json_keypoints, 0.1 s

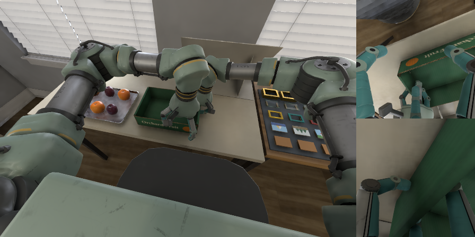R 515 7 17, 0 7 -100, -1 100 7, 4, tips 0 -17 134, 6 4 131, -5 4 131. L 370 56 114, 0 4 -100, -14 99 4, 112, tips 0 64 147, 54 -32 147, -56 -33 147. Base. Head 12 54. Camera 98 15 525, 57 12 -81, 20 -98 0
{"right": {"points": [515.5, -1.5, 136.7, 515.3, -4.8, 16.1, 515.1, 19.5, 17.9], "thumb": [0.0, -17.1, 133.6], "index": [5.8, 3.8, 130.9], "middle": [-5.2, 3.9, 130.7]}, "left": {"points": [370.0, 50.7, 233.5, 360.5, 121.1, 116.5, 379.5, -9.3, 110.8], "thumb": [0.0, 63.6, 146.6], "index": [54.5, -31.7, 146.6], "middle": [-56.5, -32.5, 146.7]}, "base": [0.0, 0.0, 0.000], "head": [0.205, 0.938]}

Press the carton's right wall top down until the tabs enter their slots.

{"right": {"points": [515.5, -1.2, 135.8, 515.2, -3.7, 15.3, 515.0, 18.8, 17.0], "thumb": [0.0, -0.3, 121.3], "index": [-12.1, -7.2, 113.9], "middle": [12.4, -7.1, 114.5]}, "left": {"points": [374.0, 31.6, 233.3, 364.9, 97.3, 116.0, 382.6, -23.9, 110.8], "thumb": [0.0, 59.8, 146.6], "index": [51.3, -29.5, 146.5], "middle": [-52.5, -30.5, 146.7]}, "base": [0.0, -0.1, -0.001], "head": [0.204, 0.938]}
